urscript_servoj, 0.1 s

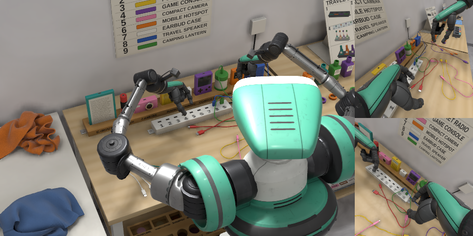R joints 74 54 -42 105 71 -85 32, 554 -209 203, -11 15 -98, 98 20 -8, 11, tips 15 28 124, 15 65 125, 6 43 75, -10 40 66, -21 39 60. L joints 93 35 -78 78 113 -64 5, 561 19 155, -44 -35 -83, -72 69 9, 38, tips 15 -9 125, 15 -82 125, 6 -43 74, -10 -40 66, -21 -39 59. Torso joints 200. Base. Camera -653 608 1324, 67 -31 -67, -41 -91 1
servoj([1.2874, 0.9439, -0.7370, 1.8280, 1.2464, -1.4913, 0.5561]) # right
rq_move(225) # right
set_thumb([0.015, 0.028, 0.124]) # right
set_index([0.015, 0.065, 0.125]) # right
set_middle([0.006, 0.043, 0.075]) # right
set_ring([-0.010, 0.040, 0.066]) # right
set_little([-0.021, 0.039, 0.060]) # right
servoj([1.6178, 0.6066, -1.3558, 1.3532, 1.9756, -1.1153, 0.0875]) # left
rq_move(153) # left
set_thumb([0.015, -0.009, 0.125]) # left
set_index([0.015, -0.082, 0.125]) # left
set_middle([0.006, -0.043, 0.074]) # left
set_ring([-0.010, -0.040, 0.066]) # left
set_little([-0.021, -0.039, 0.059]) # left
set_torso([0.200])
set_base([0.000, 0.000, 0.0000])

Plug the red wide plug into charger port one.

servoj([1.2696, 0.9453, -0.6662, 1.7191, 1.4555, -1.4934, 0.3747]) # right
rq_move(224) # right
set_thumb([0.015, 0.027, 0.124]) # right
set_ring([-0.010, 0.041, 0.066]) # right
servoj([1.7215, 0.6467, -1.4928, 1.5420, 1.7305, -0.9919, 0.4584]) # left
rq_move(196) # left
set_thumb([0.015, -0.020, 0.124]) # left
set_index([0.015, -0.070, 0.125]) # left
set_middle([0.006, -0.043, 0.073]) # left
set_base([0.000, 0.000, 0.0001])
